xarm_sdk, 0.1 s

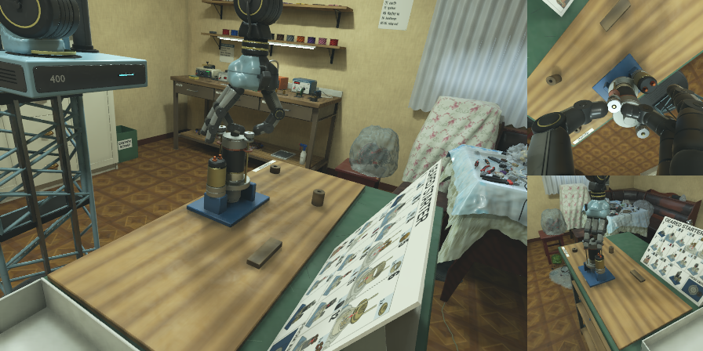R 589 113 223, 0 0 -100, -78 -63 0, 19, tips 0 -23 158, 30 94 176, 0 19 160, -30 100 175. Base. Camera 913 -564 426, -35 86 -38, 91 41 10
arm.set_servo_cartesian([589.0, 113.0, 222.6, -179.9, -0.1, -50.9])
arm.set_gripper_position(105)
arm.move_thumb(0.0, -23.1, 158.3)
arm.move_index(30.3, 94.4, 175.8)
arm.move_middle(0.0, 18.9, 160.0)
arm.move_ring(-30.3, 99.7, 174.7)
base.move(0.0, 0.0, 0.0)

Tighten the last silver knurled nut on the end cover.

arm.set_servo_cartesian([589.3, 111.7, 222.4, -179.9, -0.1, -24.4])
arm.set_gripper_position(123)
arm.move_thumb(0.0, -24.5, 158.4)
arm.move_index(30.3, 106.1, 170.0)
arm.move_middle(0.0, 20.6, 159.9)
arm.move_ring(-30.3, 109.5, 168.8)
base.move(0.1, 0.0, 0.0)
